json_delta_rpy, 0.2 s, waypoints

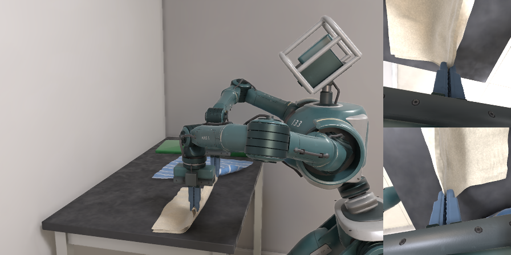R 388 -59 856, 1 1 -100, 100 -7 0, 2. L 413 247 856, 0 0 -100, -100 7 0, 2. Base. Camera 239 1268 1300, 17 -96 -20, -99 -17 -1

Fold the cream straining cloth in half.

{"right": {"position": {"x": -37.3, "y": 3.2, "z": -32.4}, "rotation": {"roll": 0.0, "pitch": 0.2, "yaw": 0.0}, "grip": 0.00}, "left": {"position": {"x": -37.5, "y": 3.3, "z": -31.8}, "rotation": {"roll": -0.1, "pitch": 0.2, "yaw": -0.1}, "grip": 0.00}, "base": {"forward": -0.1, "left": -0.1, "turn_left": 0.0}}
